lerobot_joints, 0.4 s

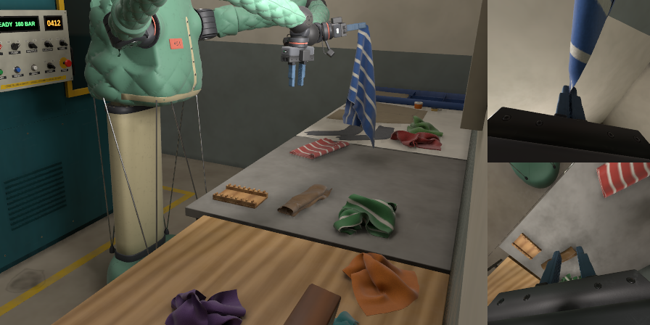R joints 115 33 -115 113 -75 73 96, 696 -64 1143, 0 0 -100, 41 91 0, 30. L joints 104 47 -107 123 -3 -108 -82, 812 260 1328, 84 52 17, -53 85 0, 2. Torso joints 756. Base. Camera 1350 -1549 1393, -47 82 -32, 86 51 2
{"right_j1.pos": 115.3, "right_j2.pos": 33.3, "right_j3.pos": -114.8, "right_j4.pos": 112.5, "right_j5.pos": -74.5, "right_j6.pos": 73.1, "right_j7.pos": 96.5, "right_grip.pos": 27, "left_j1.pos": 103.7, "left_j2.pos": 46.9, "left_j3.pos": -106.9, "left_j4.pos": 122.9, "left_j5.pos": -3.3, "left_j6.pos": -107.6, "left_j7.pos": -81.9, "left_grip.pos": 2, "t1.pos": 756.1, "forward.pos": 0.0, "left.pos": 0.0, "turn_left.pos": 0.0}

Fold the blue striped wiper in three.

{"right_j1.pos": 115.3, "right_j2.pos": 33.3, "right_j3.pos": -114.8, "right_j4.pos": 112.6, "right_j5.pos": -74.5, "right_j6.pos": 73.1, "right_j7.pos": 96.5, "right_grip.pos": 27, "left_j1.pos": 103.7, "left_j2.pos": 46.9, "left_j3.pos": -106.9, "left_j4.pos": 122.9, "left_j5.pos": -3.3, "left_j6.pos": -107.7, "left_j7.pos": -81.9, "left_grip.pos": 0, "t1.pos": 756.2, "forward.pos": 0.0, "left.pos": -0.1, "turn_left.pos": 0.0}
